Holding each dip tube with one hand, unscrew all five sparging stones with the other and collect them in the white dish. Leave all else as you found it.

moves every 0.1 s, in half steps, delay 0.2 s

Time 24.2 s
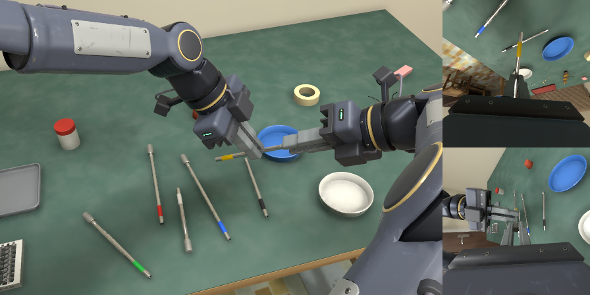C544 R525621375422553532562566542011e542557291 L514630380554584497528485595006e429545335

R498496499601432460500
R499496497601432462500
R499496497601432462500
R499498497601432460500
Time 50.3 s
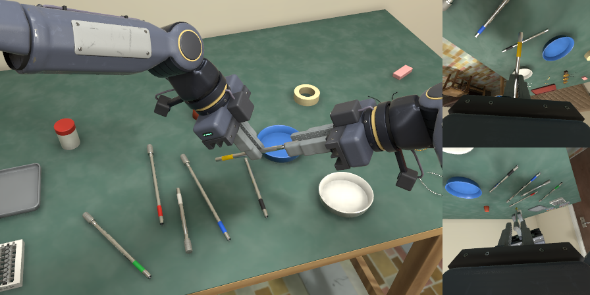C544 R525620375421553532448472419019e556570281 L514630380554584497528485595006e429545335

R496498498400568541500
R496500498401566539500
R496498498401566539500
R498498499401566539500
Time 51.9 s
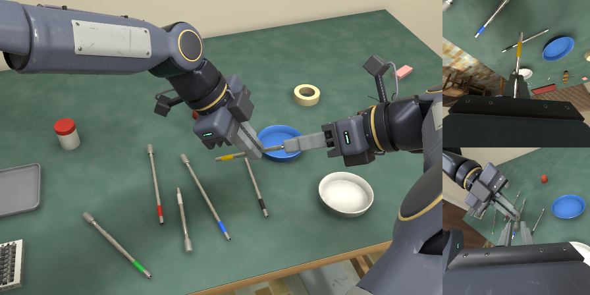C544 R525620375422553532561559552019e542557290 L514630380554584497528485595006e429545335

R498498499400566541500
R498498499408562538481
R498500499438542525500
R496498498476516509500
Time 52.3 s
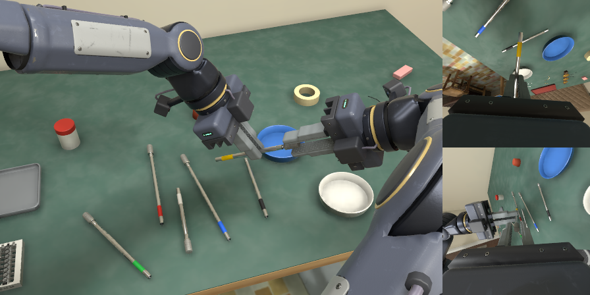C544 R525620375421553532542584465019e538556293 L514630380554584497528485595006e429545335

hold
hold
R498498499500500500500
hold
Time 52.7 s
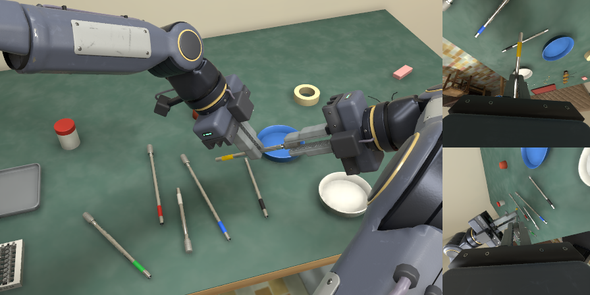C544 R525620375421553532539582459011e538555293 L513630380554584497528485595006e429545335

hold
R499498497540474485500
R499498497580448468500
R498498499599434461500
R498498499600434459500
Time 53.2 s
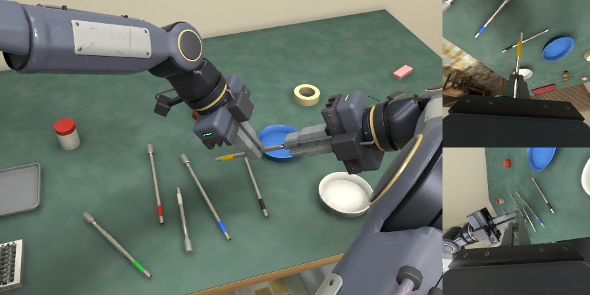C544 R525620375421553532553584489011e539556292 L514630380554584497528485595006e429545335

R498498499601434460500
R499496497599434461500
R499496497599432461500
R498496499599432461500e523520488
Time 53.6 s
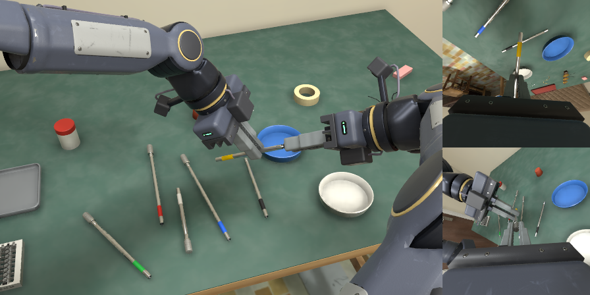C544 R525620375422553532558545567011e542557290 L514630380554584497528485595006e429545335

R498498499601432462500
R499498497601432462500
R499496497601434462500
R499496497599434461500
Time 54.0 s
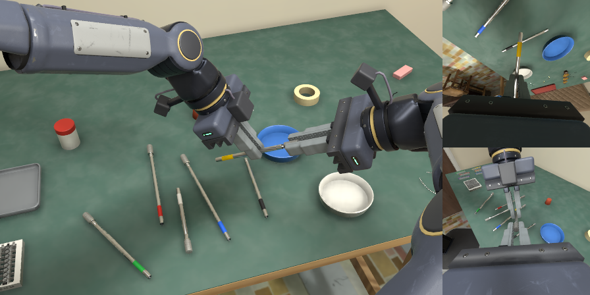C544 R525620375421553531519472594011e547560287 L514630380554584497528485595006e429545335

R498496499600432459500
R498498499599432461500
R499496497599434461500
R499496497603432461500
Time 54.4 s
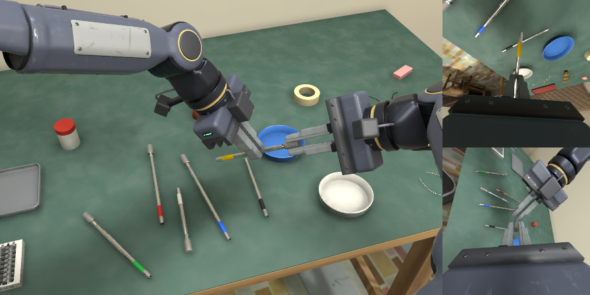C544 R525620375421554531466421551011e550563285 L514630380554584497528485595006e429545335

R499496497601434462500
R498498499601432462500
R501496498601432460500
R501496498601434460500
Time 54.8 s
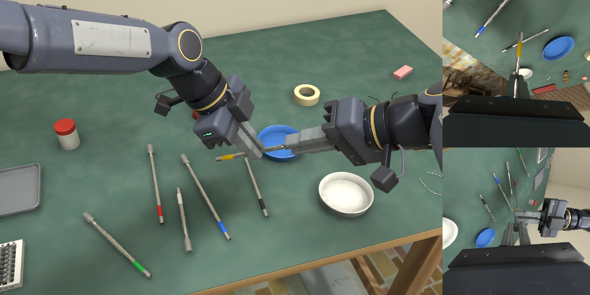C544 R525620375421553531438428468011e553567283 L514630380554584497528485595006e429545335

R499496497601434460500
R499496497601434462500
R499496497601432460500
R501496498599432461500
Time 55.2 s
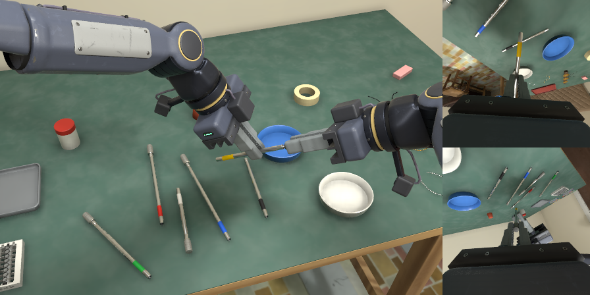C544 R525620375422553532457491410011e557571281 L514630380554584497528485595006e429545335

R501496498601432460500
R501498498599434461500
R499496497601434462500
R501496498593438465500
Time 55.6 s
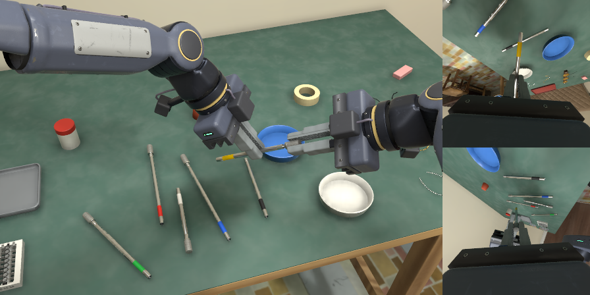C544 R526620375421553531509560421011e559576279 L514630380554584497528485595006e429545335

R501496498562460475500
R501496498526484490500
hold
hold
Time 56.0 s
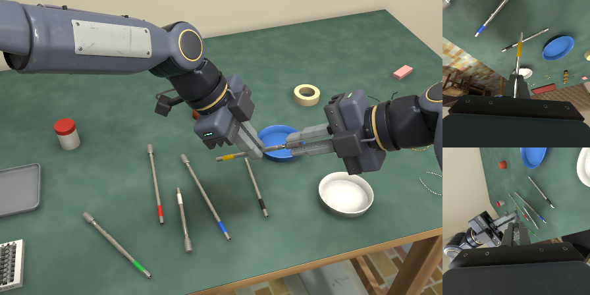C544 R526620375421553531540583461011e560580279 L514630380554584497528485595006e429545335

R498496499500502500510
R498496499500502500508
hold
hold
R499498497492504503500
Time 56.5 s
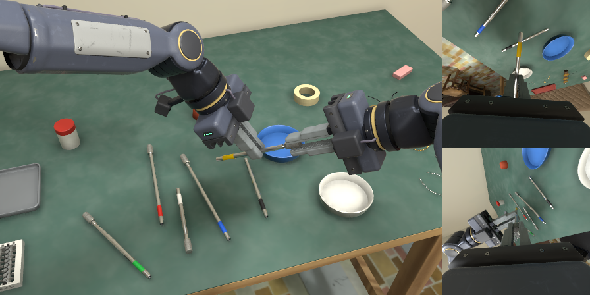C544 R526620375422553532541583461020e560580279 L513630380554584497528485595006e429546335

R496500498459526517500
R496498498425552530500
R495498498404564538500
R496498498403566540500e491482511
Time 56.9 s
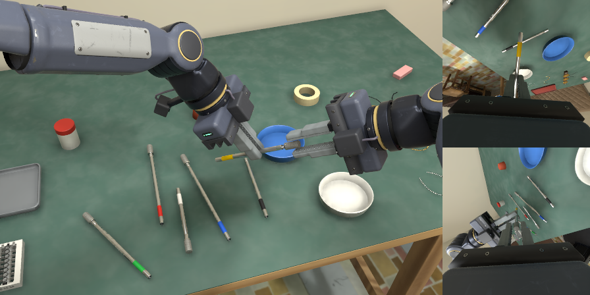C544 R526620375421553532522572434019e560578279 L514630380554584497528485595006e429545335

R498500499401568539500
R498498499401568539500
R496496498399568540500
R496498498400566541500
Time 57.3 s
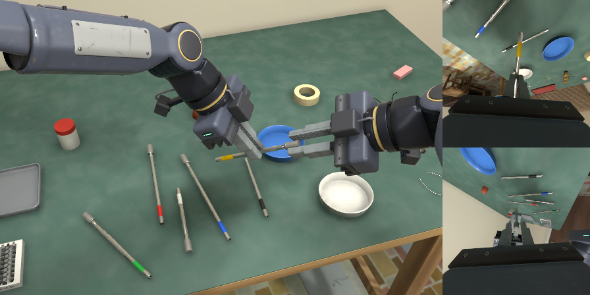C544 R526620375422553532475520405019e557572280 L514630380554584497528485595006e429545335

R496498498400566541500
R496500498400568541500
R496498498399568540500
R496500498399566540500
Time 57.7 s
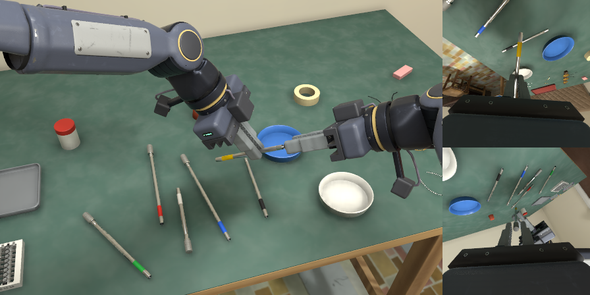C544 R526620375421553532440448439019e554567282 L514630380554584497528485595006e429545335

R498498499401566539500
R498498499401568539500
R496498498400568541500
R496498498400568541500
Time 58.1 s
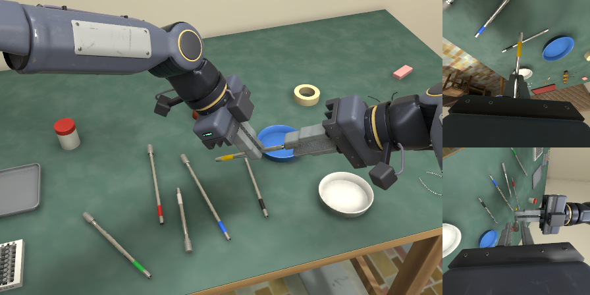C544 R526620375422553532455416529019e551563284 L514630380554584497528485595006e429545335

R498498499400566541500
R496498498400566541500
R496500498401566539500
R496498498399568538500
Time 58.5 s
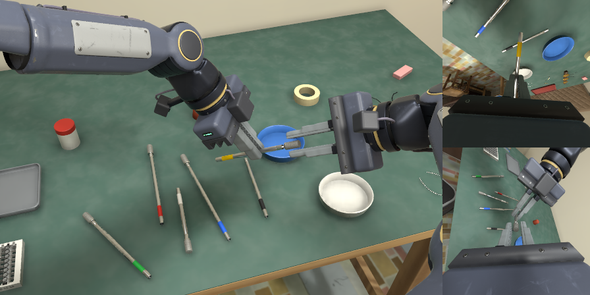C544 R526620375421553532499447585019e547560287 L514630380554584497528485595006e429545335

R496498498399568540500
R496498498399568540500
R498500499401568539500
R498498499400568541500
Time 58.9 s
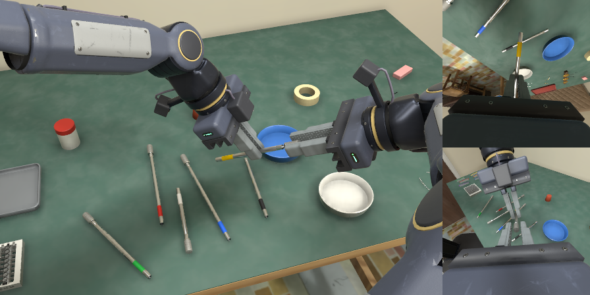C544 R525620375421553532547519586019e543558289 L513630380554584497528485595006e429545335

R496498498400568541500
R496498498400568541500
R496498498401568539500
R498498499407562537481
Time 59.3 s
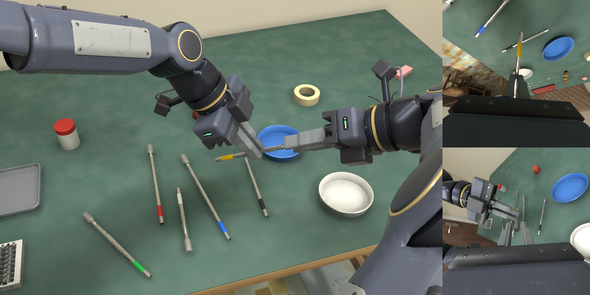C544 R525620375421553532560576522019e540556292 L514630380554584497528485595006e429545335

R498498499438540525500
R498500499474516510500
hold
hold
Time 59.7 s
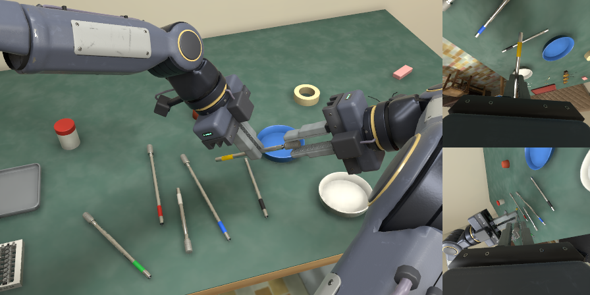C544 R525620375421553532539583460019e538556293 L513630380554584497528485595006e429545335

hold
hold
hold
R496498498541474483500 L499498497498502499500
R497498497580448468500 L497498497497504501500
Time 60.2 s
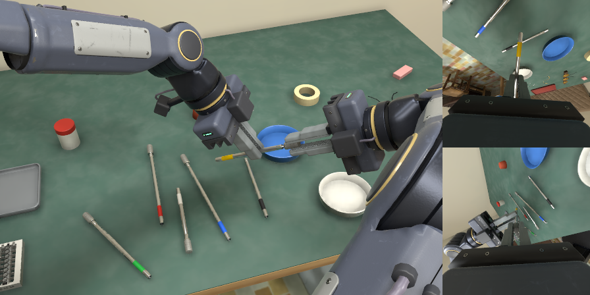C544 R525620375421553531539582459011e538556294 L513630380554584497528485595006e429545335

R499498497601434462500 L499498497495504502500
R501498498598434463500 L499498497
R498496499599434461500 L498498499496502500500
R498496499601432460500 L496498498496502500500
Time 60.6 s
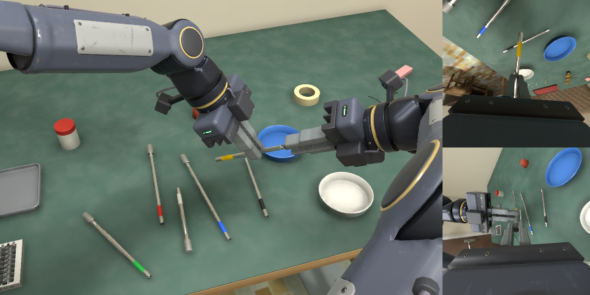C544 R526620375421553531561573531011e541556291 L514630380553585494530488595006e430547335

R498496499599434461500 L496498498496504500500
R499498497601432462500e525520487 L498498499495502502500
R499496497601434462500 L498498499495504502500
R501496498599434461500 L499500497495502502500
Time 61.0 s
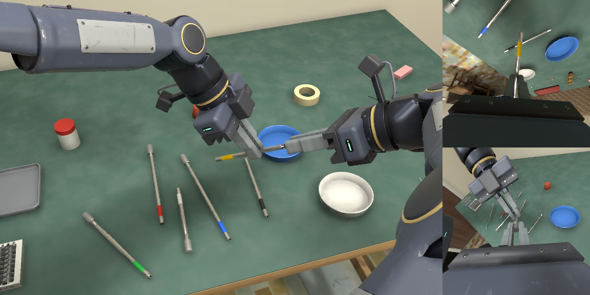C544 R525620375422553532543510590011e545558289 L513630380552585490532492594006e430548336

R499496497600432459500 L496500498496502500500
R498496499601432460500 L496500498496502500500
R499498497599434461500 L496500498497502503500
R501496498601432462500 L496500498497504503500
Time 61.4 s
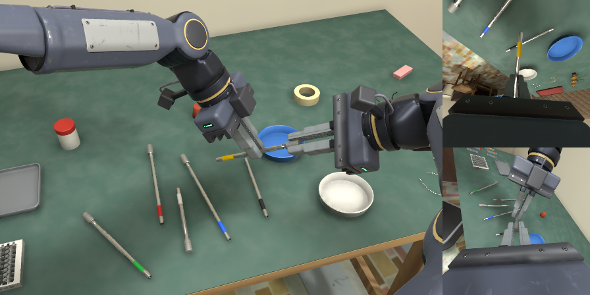C544 R525620375422554532492441580011e548561286 L514630380551585486534495594006e431550337

R501496498599432461500 L496498498495504502500
R501496498600434459500
R501496498601434460500 L496500498495502502500
R499496497599434461500 L495500498497502503500
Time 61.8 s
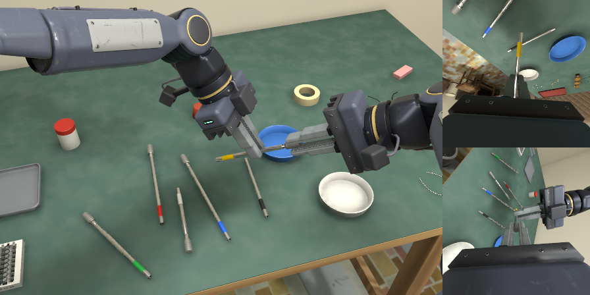C544 R526620375422554531446416509011e552564284 L514630380550585482537498593006e432552338

R501496498601432460500 L496500498495502502500
R501496498601432460500 L496500498495504502500
R501496498601432460500
R501496498601434462500 L496500500497502503500
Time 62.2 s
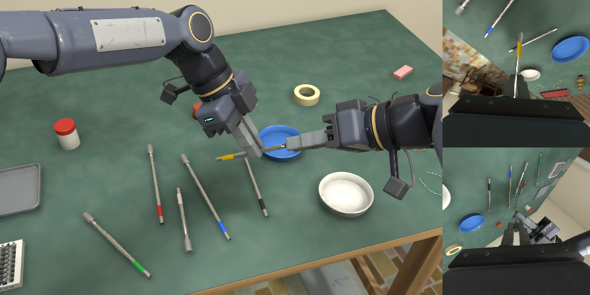C544 R526620375422554531442455432011e555568282 L514630380548585478538502592006e433555339

R501494498601432462500 L495500498497502503500
R502496496599434461500 L495500498497504503500
R501496498599434461500 L494500499497504503500
R501496498601434462500 L496500500497504503500
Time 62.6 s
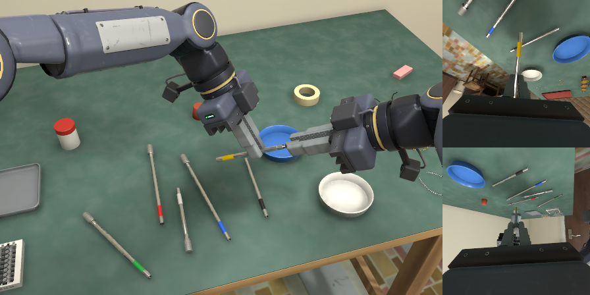C544 R526620375421553531482528406011e558573280 L514629379547585475540505591006e434557340

R501496498601432460500 L496502500495502502500
R502496496593438463500 L494502499495502502500
R500496496561462477500
R497498497526484490500
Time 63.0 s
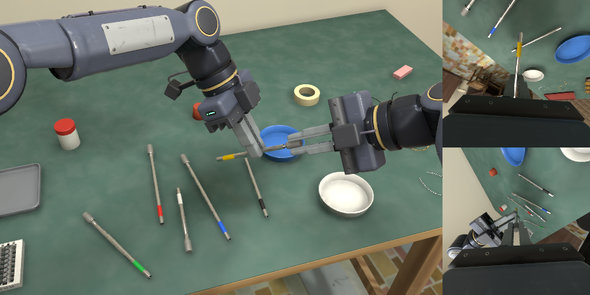C544 R526620375422553532533579449011e560578279 L513630380545585471542509590006e435560341

L499496497
hold
hold
hold
R512488492491506500500 L495502502504506500500
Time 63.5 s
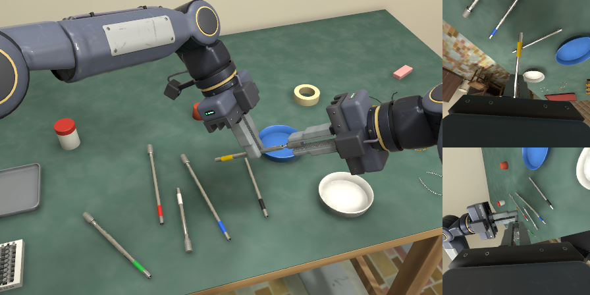C544 R526620374422553532540583461011e560579278 L513630380544585471542509590006e435560341

R529480489478518499500 L489508504510512502500
R541484488453544496500 L482520510519524506500
R542494490431568497500e489434482 L476532515528536511500
R544506496424586498500 L469544521537550515500
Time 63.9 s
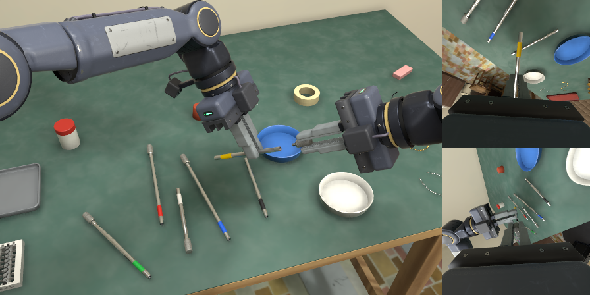C544 R533617373429562535529570435011e560573276 L511633381538589474553502585006e436561341

R545518503427594497500 L465552524540558518500
R541528506432600500500 L465556524539564520500
R536534508440604501500 L468560523536566523500
R533536509451608502500 L475560517532566526500
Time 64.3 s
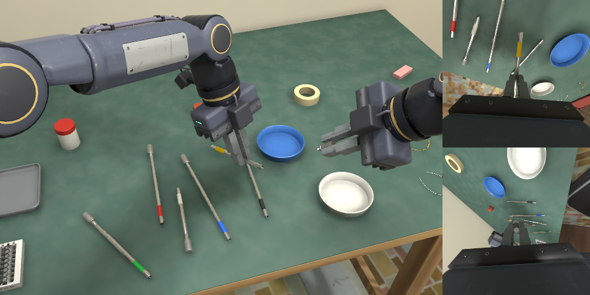C544 R541621373451578538481533407011e555559275 L506643386521597486580492560006e441565339

R531536510456614500500 L480562511527564528500
R528536511465616500500 L486558507518542519500
R528538511473620501500 L492556503507520510500
R527538508485618500500 L494540499
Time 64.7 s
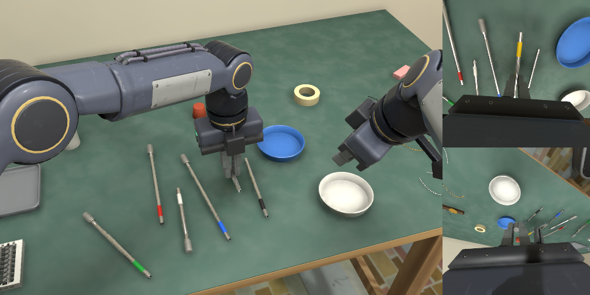C544 R548629375481590538418507443011e545548280 L502655389501600499598499521006e448572336

R525538507494620499500 L496524498
R524536506503620499500 L498508499503500499500
R521536503510620498500 L498504499
R517532501515604496500
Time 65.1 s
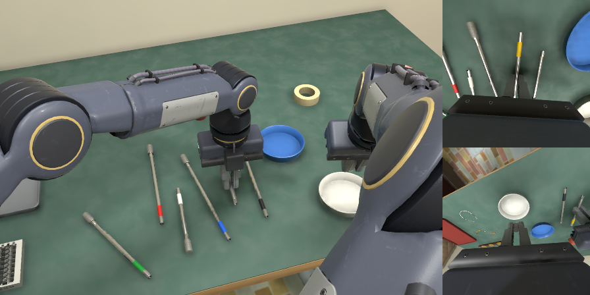C544 R554637377513593535403504524011e528543291 L502662389500600500598500519006e449576337

R511530500517588497500
R505528498512558497500
R502524496508530497500 L499498497498500499517
R502516496503512497500
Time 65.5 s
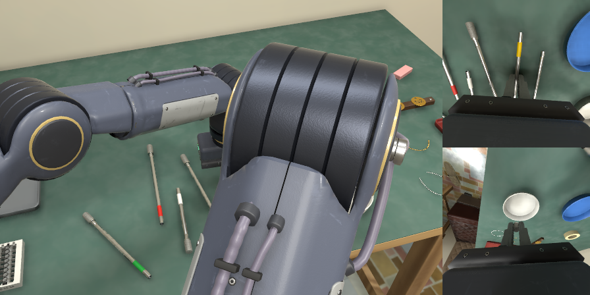C544 R557643378535589530434501575011e511545302 L502662389500600501598500519006e449576337

R499506497 L497498497
hold
hold
hold
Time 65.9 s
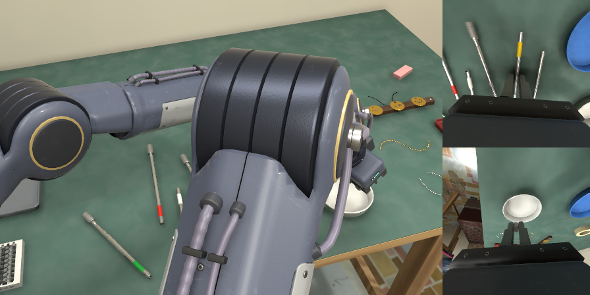C544 R557646377538588529439500579011e509546303 L502662389500600500598500519024e449576337

L498498499
hold
hold
hold
R498518499 L497482497
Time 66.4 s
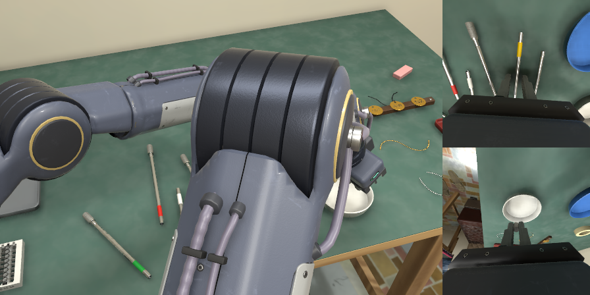C544 R557646377537588529439500579011e509546303 L502662389500600500598500519023e449576337

R498538499 L495464498500498500500
R499546497 L482442501500490500500
R501538498 L463436503500480500500
R499526497 L441448509500474500500
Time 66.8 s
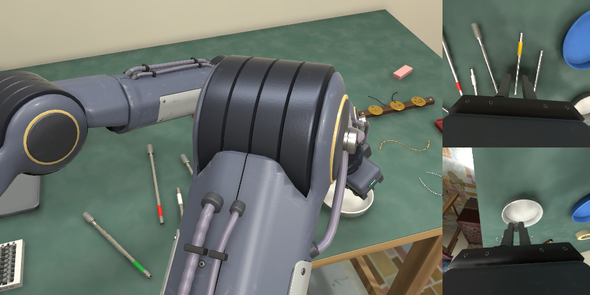C544 R557652378537588529438500579011e509550306 L500656389500600500598500521023e448571336

R499514497500500500510 L426472508500472500500
R498506499 L430488508500476500500
L449494506500482500500
L476498500500490500500
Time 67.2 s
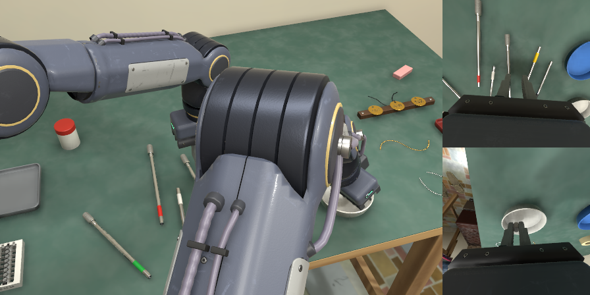C544 R557656377537588529439500579011e509552307 L488648391500600500592500539023e440558337

L490498498
hold
hold
hold
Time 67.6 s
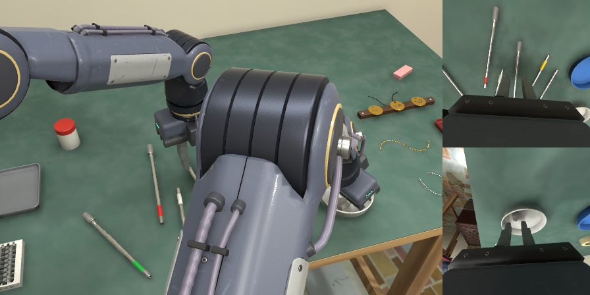C544 R557656377537588529438500579021e509553307 L484648392501600500590500543023e438556337

hold
hold
L501500498
hold
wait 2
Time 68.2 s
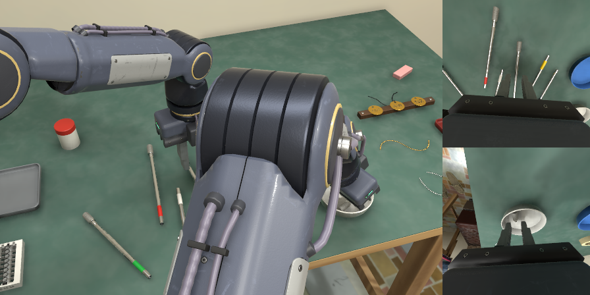C544 R557656377537588529438500579021e509553307 L485648392500600500590500543023e438557337

R499486497 L499520497
R499472497 L499544497
R498458499 L499556497
R498450499 L498550499
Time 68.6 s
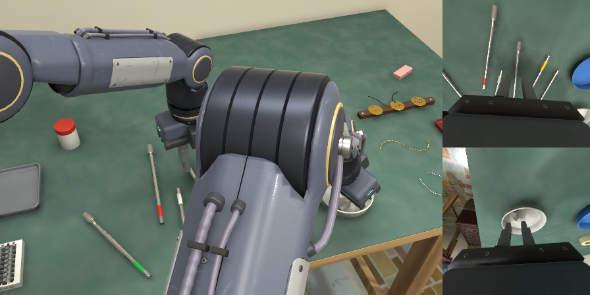C544 R557653377537588529438500579021e509551306 L485654391500600500590500543023e439559338

R499454497 L498536499
R499468497 L499522497
hold
R498494499
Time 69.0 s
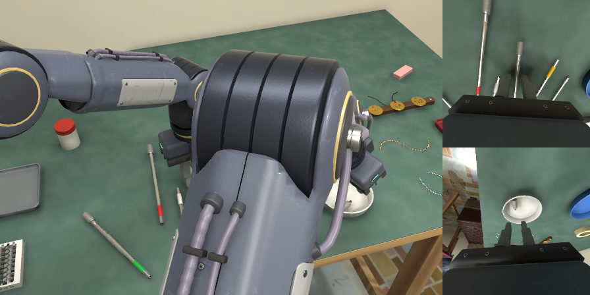C544 R557646377537588529438500579021e509546303 L485661391500600500590500543023e440564339

hold
L500498500500500500476
hold
hold
hold
